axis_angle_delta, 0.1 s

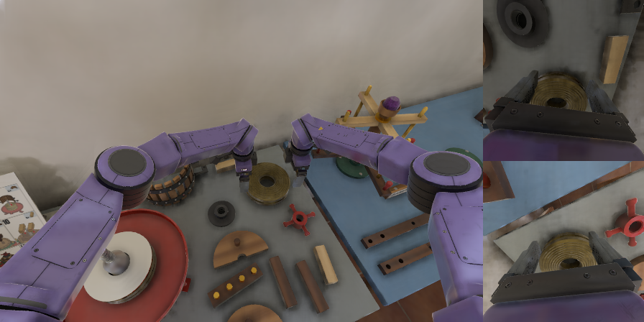R 606 -184 80, 0 0 -100, -99 -12 0, 94. L 585 -3 80, 0 0 -100, 99 11 0, 94. Base. Head 0 52. Camera 126 0 756, 62 0 -79, 0 -100 0

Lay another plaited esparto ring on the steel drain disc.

right position: -0.1 0.2 -1.8; rotation: -0.02 -0.99 0.16 0.2
left position: 0.0 -0.2 -1.8; rotation: -0.10 -1.00 -0.01 0.3
base: 0.0 0.0 0.0
head: 0.1 -0.1
